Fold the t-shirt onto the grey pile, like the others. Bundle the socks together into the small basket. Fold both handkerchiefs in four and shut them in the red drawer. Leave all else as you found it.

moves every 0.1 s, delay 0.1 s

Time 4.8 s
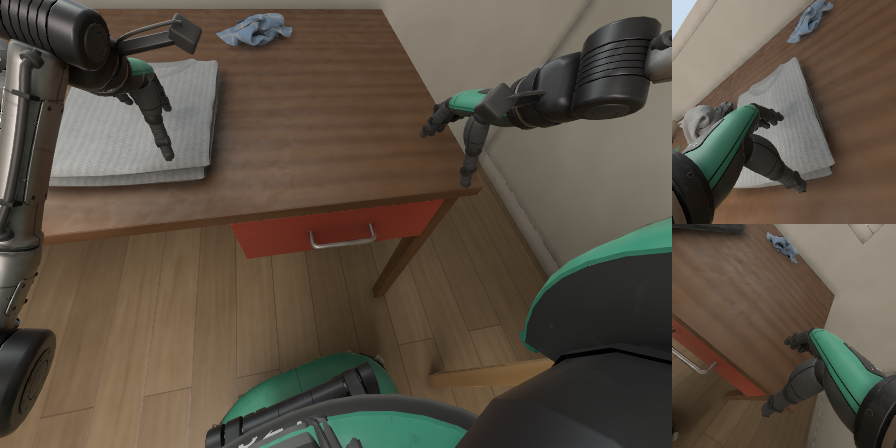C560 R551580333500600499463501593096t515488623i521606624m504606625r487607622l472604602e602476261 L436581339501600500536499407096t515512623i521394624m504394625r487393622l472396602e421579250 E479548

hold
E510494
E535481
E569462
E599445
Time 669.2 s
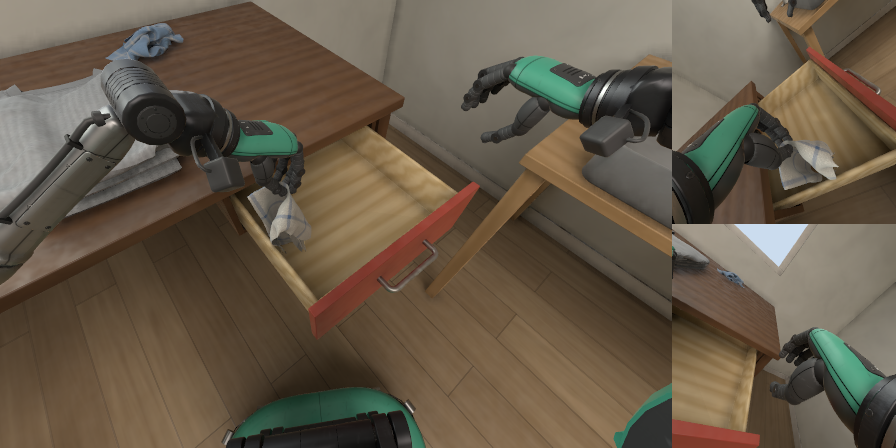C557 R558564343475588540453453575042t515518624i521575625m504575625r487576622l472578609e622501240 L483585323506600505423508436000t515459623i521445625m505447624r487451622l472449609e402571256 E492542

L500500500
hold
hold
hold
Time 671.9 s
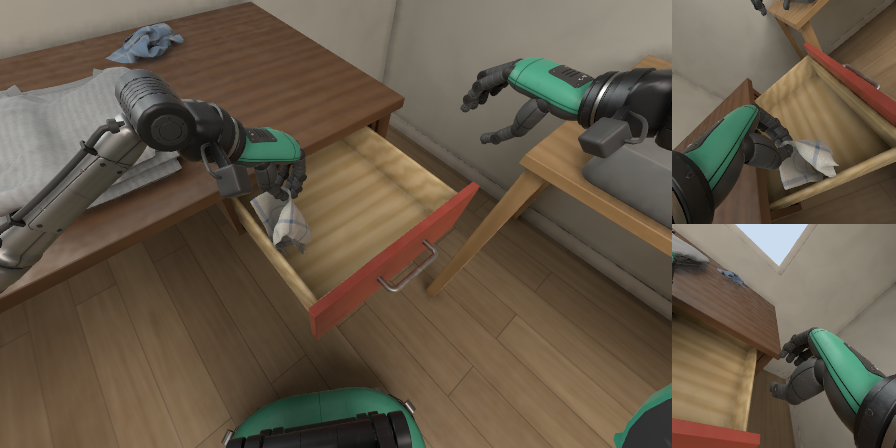C557 R558565343475588540453453575042t515518624i521575625m504575625r487576622l472578609e623501240 L483589323503600503423505436000t515459623i521445625m505447624r487451622l472449609e403572256 E492542

L505520504498500503500
L506519505497500503500
L507518505497500503500
L508516507498499503500
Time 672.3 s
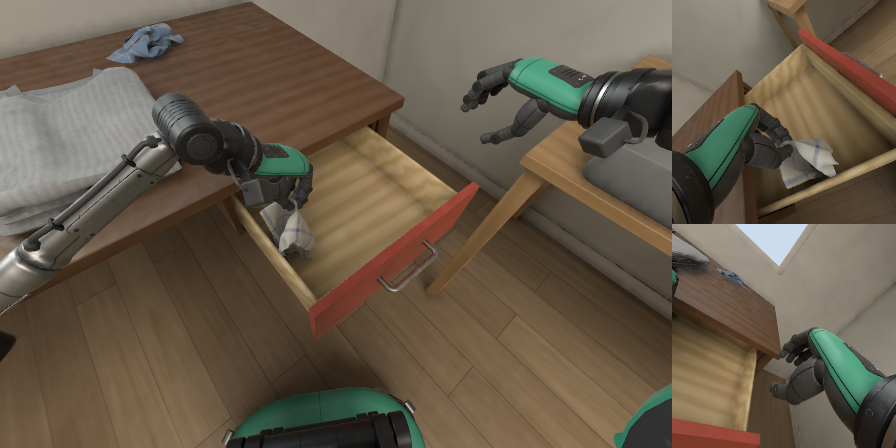C557 R558565343475588540453453575042t515518624i521575625m504575625r487576622l472578609e623501240 L485598325499600499423499436000t515459623i521445625m505447624r487451622l472449609e406574257 E492542

L510516508498500503500
L511515510498500503500
L513515510498500503500
L514515511498500503500
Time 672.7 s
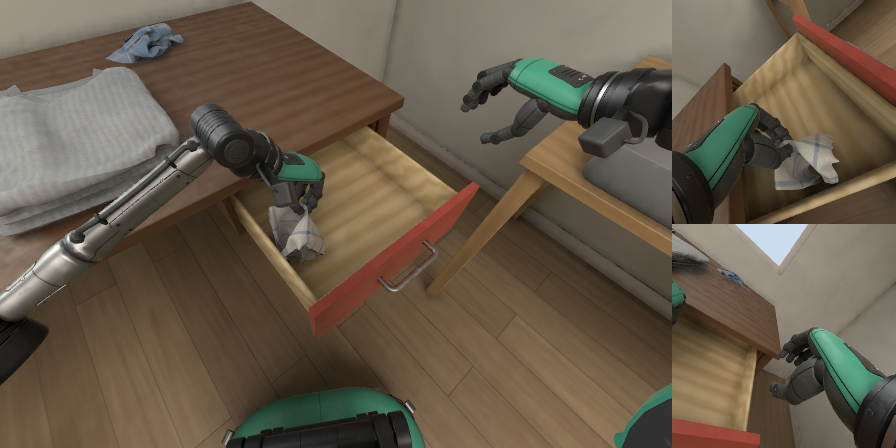C557 R558565343475588540453453575042t515518624i521575625m504575625r487576622l472578609e623501240 L489605328495600496423493436000t515459623i521445625m505447624r487451622l472449609e412575261 E492542

L514515511498500503500
L513514511498500503500
L513515510498500503500
L512515510498500502500
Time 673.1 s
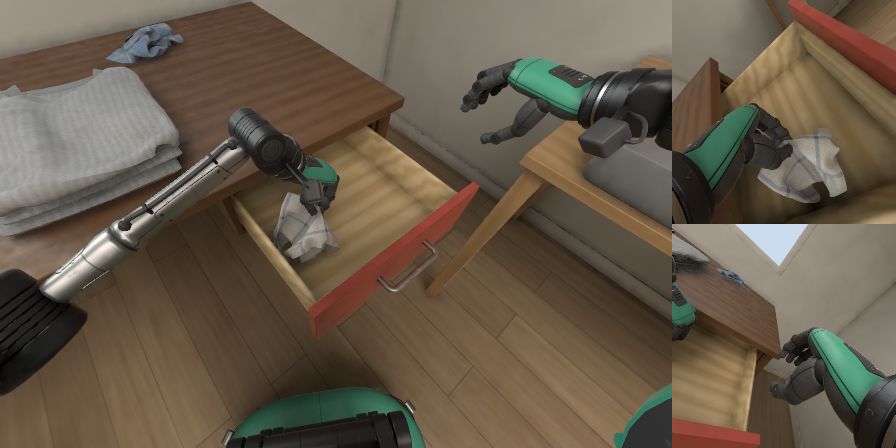C557 R558565343475588540453453575042t515518624i521575625m504575625r487576622l472578609e622501240 L495612333490599492424487437000t515459623i521445625m505447624r487451622l472449609e420575266 E492542

L512515510498500502500
L512515510498500503500
L512515510499500503500
L512515510499499502500
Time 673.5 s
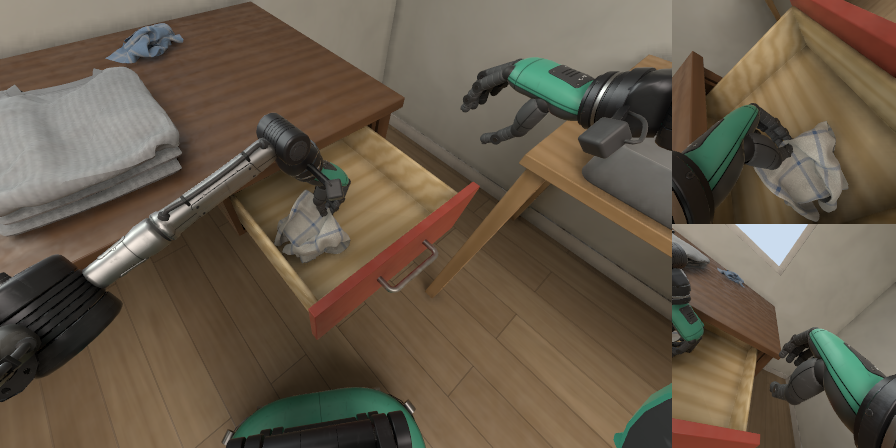C557 R558565343475588540453453575042t515518624i521575625m504575625r487576622l472578609e623501240 L500619337486598488424481437000t515459623i521445625m505447624r487451622l472449609e429574270 E492542

L512515510498499502500
L512515510498500503500
L512514509499500503500
L509512507499500502500
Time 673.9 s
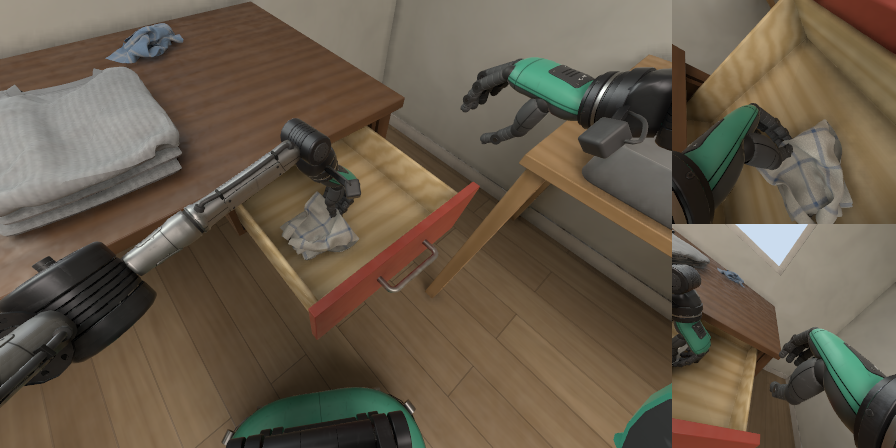C557 R558565343475588540453453575042t515518624i521575625m504575625r487576622l472578609e623501240 L505625342482597484426476438000t515459623i521445625m505447624r487451622l472449609e438573273 E492542

L506508505
L504503503500500501500
L501501501
hold
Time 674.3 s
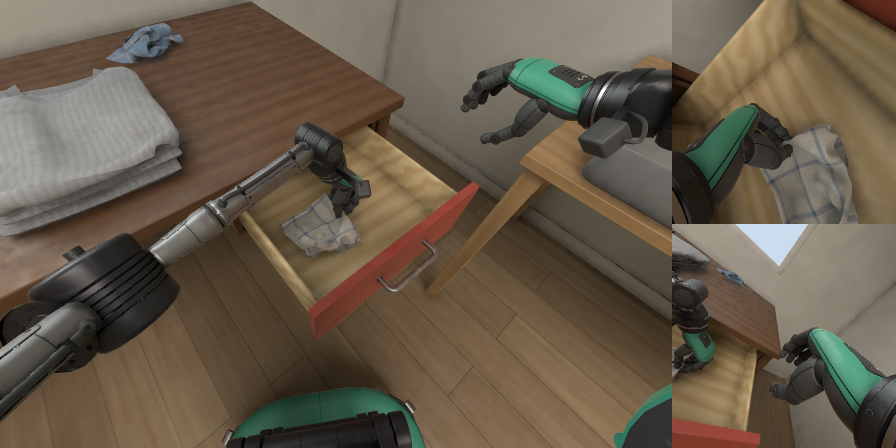C557 R558565343475588540453453575042t515518624i521575625m504575625r487576622l472578609e622501240 L508629344479596483426473438000t515459623i521445625m505447624r487451622l472449609e444571275 E492542

hold
hold
L501499500500500499500
L502499501t501495498i500502498m500497500r500494500l499494501
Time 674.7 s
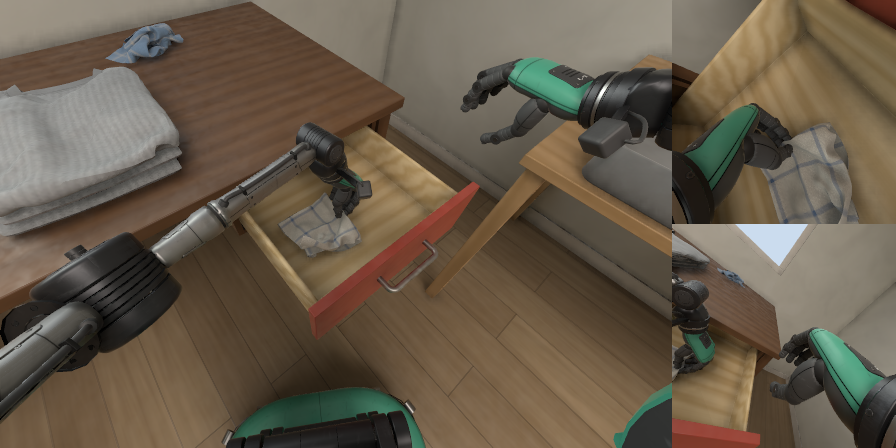C557 R558565343475588540453453575042t515518624i521575625m504575625r487576622l472578609e623501240 L508629344479596483426473438000t515459623i521445625m505447624r487451622l472449609e444571275 E492542

L503500502501500499500t500510501i500490500m499487501r500486501l499484501
L504500503502500498500t500520501i500482500m500483501r499476501l500481500
L503500503t499522502i500482501m500485501r500482500l501482499
L503500503501500498500m500490500r501489499
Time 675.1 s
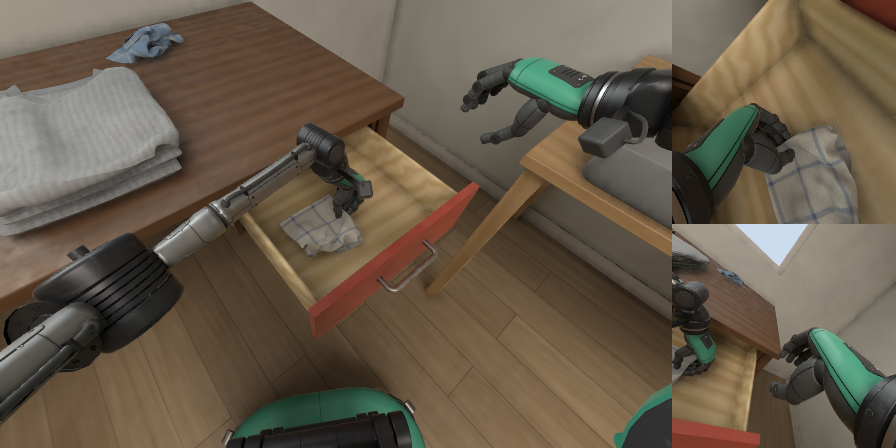C557 R558565343475588540453453575042t515518624i521575625m504575625r487576622l472578609e622501240 L509629345482597485426476438024t515471624i521433625m504433625r487432623l471432610e445571275 E492542

L504500503501500498500t500505500i500496500r501496499l501494499
L504500502501500498500
L503500502502500499500
L502500501501500499500
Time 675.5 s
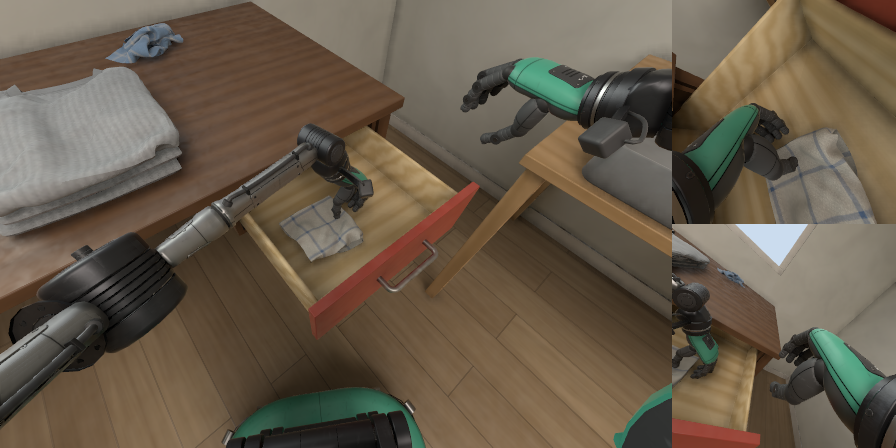C557 R558565343475588540453453575042t515518624i521575625m504575625r487576622l472578609e622501240 L511630346484598486425479437039t515480624i521426625m504426625r488426622l472424609e446571275 E492542

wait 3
L500500500
hold
hold
L500493500501500499500
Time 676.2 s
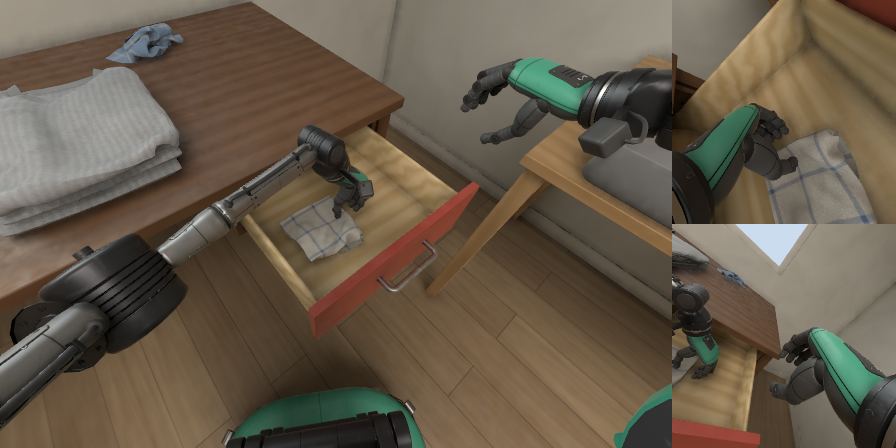C557 R558565343475588540453453575042t515518624i521575625m504575625r487576622l472578609e622501240 L511630347485598487425480437039t515480624i521426625m504426625r488425622l472424609e446571275 E492542

L501486501502500498500
L500479500503500497500
L499475500504500497500
L499473499503500497500
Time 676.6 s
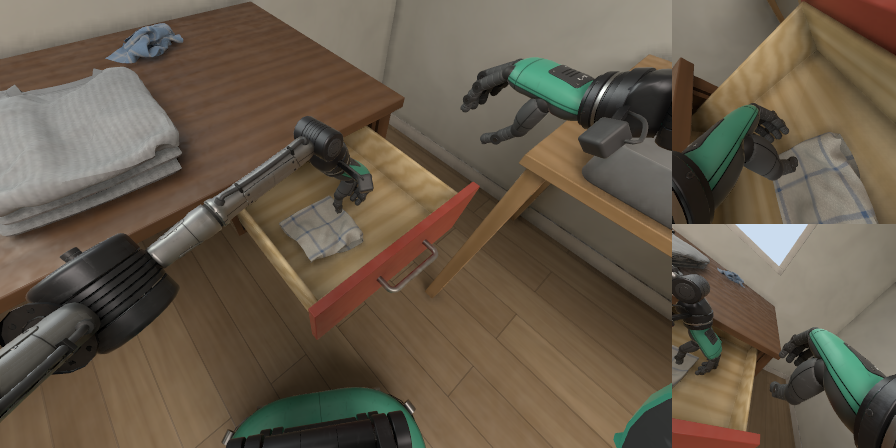C557 R558565343475588540453453575042t515518624i521575625m504575625r487576622l472578609e622501240 L512623347488599490424484437039t515480624i521426625m504426625r488425622l472424609e444571275 E492542

L499472498503500497500
L499472495503500497500e486496501
L498473494502500496500
L497473492502501496500
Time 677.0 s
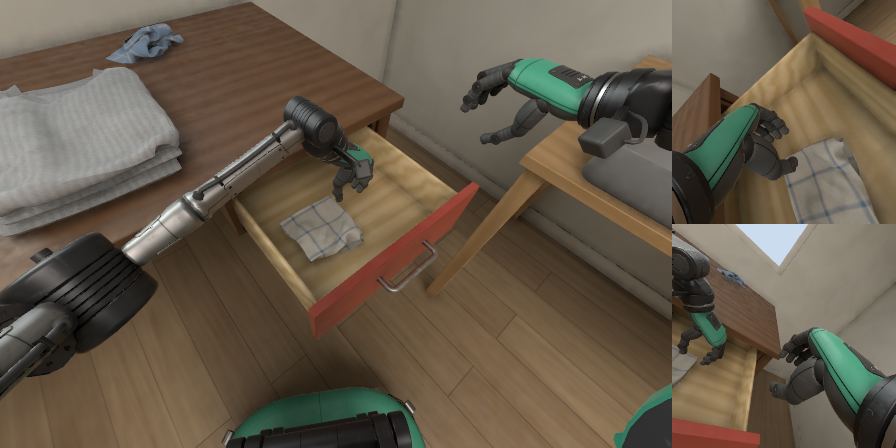C557 R558565343475588540453453575042t515518624i521575625m504575625r487576622l472578609e623501240 L511611346492600495424491436039t515480624i521426625m504426625r488425622l472424609e438571274 E492542

L497474489502500497500
L496474487502500497500
L496475487502500497500
L496480489502500498500
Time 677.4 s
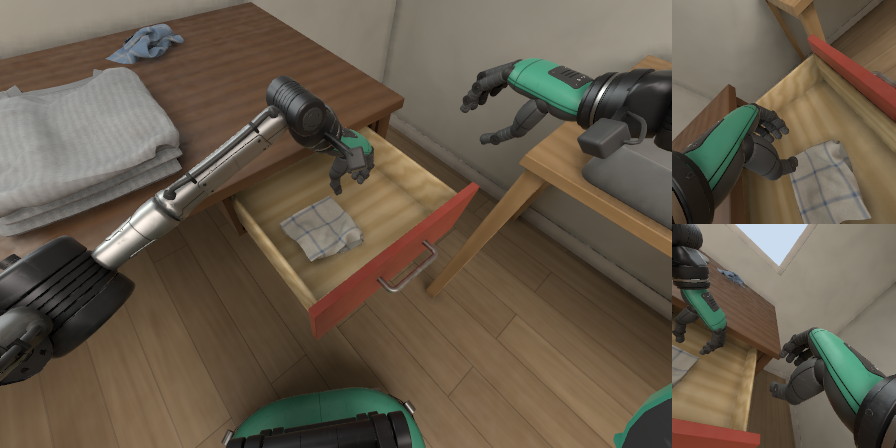C557 R558565343475588540453453575042t515518624i521575625m504575625r487576622l472578609e623501240 L510600341498600499423498436039t515480624i521426625m504426625r488425622l472424609e432571273 E492542

L497486491501500498500
L499492495
hold
hold
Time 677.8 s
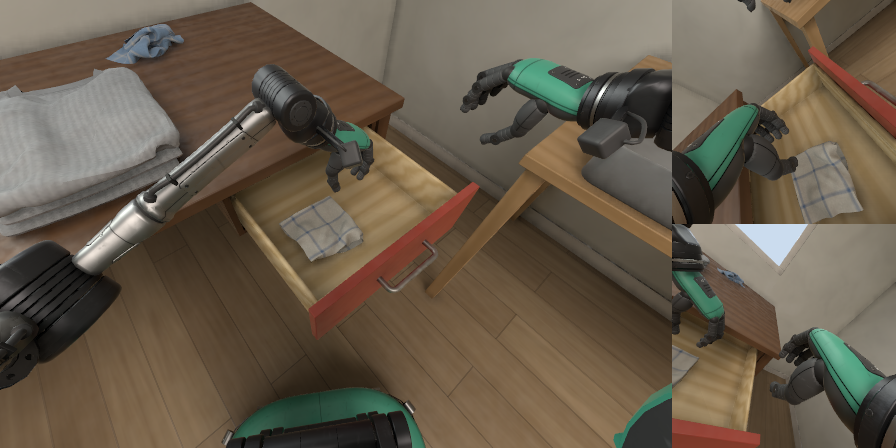C557 R558565343475588540453453575042t515518624i521575625m504575625r487576622l472578609e623501240 L509595338500600501423501436039t515480624i521426625m504426625r488425622l472424609e428571272 E492542

L500500500
R499499500t500497500i500503500m500503500r500503500l500503500 L499498499
R498497500500502500500t500492500i500508500m500508500r500508500l501505500 L498490498501498500500
R497495500499503499500l500505500 L496480498501496499500
